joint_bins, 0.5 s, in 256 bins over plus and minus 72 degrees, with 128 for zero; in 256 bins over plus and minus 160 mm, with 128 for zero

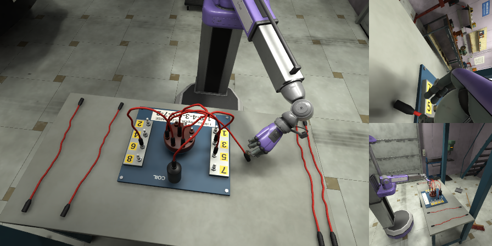R joints -22 77 241 -52 -73 55, 782 137 71, -13 -46 -88, 89 -44 10, 27, tips 15 27 122, 24 69 123, 6 69 123, -8 32 79, -18 32 70. Torso joints 715. Base. Camera 1218 -94 823, -57 -5 -82, -13 99 2

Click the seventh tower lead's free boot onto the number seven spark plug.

126 123 139 122 128 126 74 128 128 128 128 128 128 128 128 128 128 128 128 128 128 128 128 128 128 128
